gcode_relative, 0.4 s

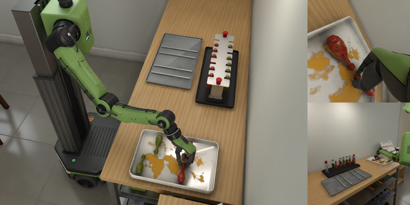R 664 -463 19, -4 -46 -89, 100 -8 0, 7, tips 15 30 124, 15 61 125, 6 44 71, -10 40 63. Base. Camera 670 -1179 1200, -13 66 -74, 98 17 -1

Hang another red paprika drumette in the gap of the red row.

G91 G1 X-0.2 Y-4.0 Z25.0 A-1.1 B-0.2 C0.1 S0.0
M100 (middle) 0.0 0.1 -1.2
M100 (ring) 0.0 0.0 -1.2
